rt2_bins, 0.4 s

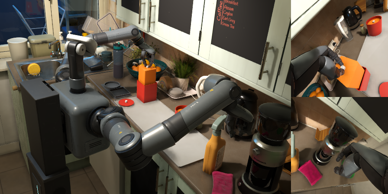R 402 -551 1215, 0 0 -100, 82 -57 0, 8, tips 17 29 123, 25 63 125, 6 44 75, -13 41 66. L 661 310 1146, 0 0 -100, -73 68 0, 1, tips 17 -33 123, 24 -57 125, 6 -45 63, -14 -43 56. Base. Camera -444 -1088 1826, 55 70 -45, 80 -60 4

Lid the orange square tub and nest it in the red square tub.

0 128 128 128 128 128 128 235 128 128 128 128 128 128 128 128 128 128 128 128 128 128 77 128 128 128 255 128 128 128 128 128 128 128 128 128 128 128 128 128 128 128
